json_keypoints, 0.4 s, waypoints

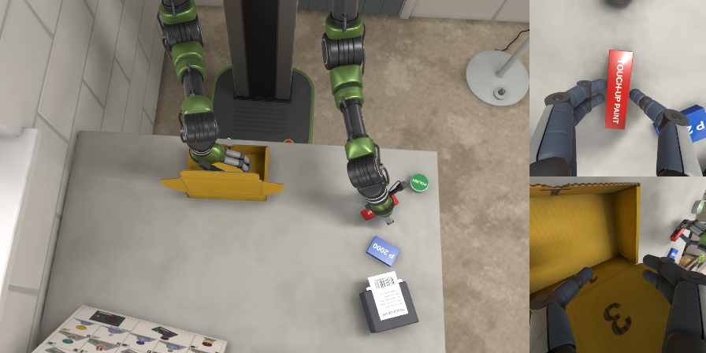R 537 -22 120, 12 57 -81, -1 82 57, 69, tips 0 -44 144, 12 42 145, -12 42 145. L 585 405 23, -13 21 -97, 85 52 0, 33, tips 0 25 146, 12 -25 146, -12 -26 146. Base. Camera 969 108 1435, -30 -3 -95, -8 100 -1
{"right": {"points": [522.8, -90.5, 217.5, 538.1, -58.5, 94.6, 536.8, 14.3, 145.4], "thumb": [0.0, -43.7, 143.7], "index": [11.5, 42.2, 144.6], "middle": [-11.5, 42.3, 144.7]}, "left": {"points": [600.4, 380.1, 139.5, 607.8, 419.3, 23.3, 562.4, 391.4, 23.2], "thumb": [0.0, 25.2, 145.7], "index": [11.5, -24.6, 146.4], "middle": [-11.5, -25.8, 146.3]}, "base": [0.0, 0.0, 0.000]}

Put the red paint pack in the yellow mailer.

{"right": {"points": [523.0, -90.4, 217.5, 538.2, -58.4, 94.6, 536.9, 14.3, 145.4], "thumb": [0.0, -44.0, 143.2], "index": [11.5, 41.9, 144.5], "middle": [-11.5, 41.9, 144.7]}, "left": {"points": [600.5, 380.1, 139.6, 598.7, 413.7, 23.3, 571.6, 397.0, 23.3], "thumb": [0.0, 19.9, 145.3], "index": [11.5, -20.5, 146.6], "middle": [-11.5, -19.7, 146.8]}}
